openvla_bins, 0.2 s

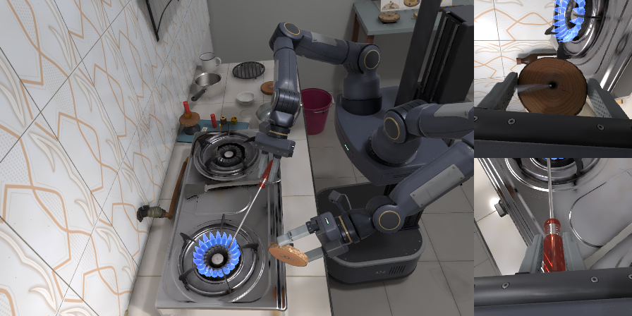R 87 53 1002, -23 96 16, -85 -28 44, 25. L 126 216 781, -88 42 21, 45 63 63, 92. Base. Camera 932, -11 -72 -69

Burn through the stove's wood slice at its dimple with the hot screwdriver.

128 128 128 128 128 128 0 128 128 128 128 128 128 190 128 128 128
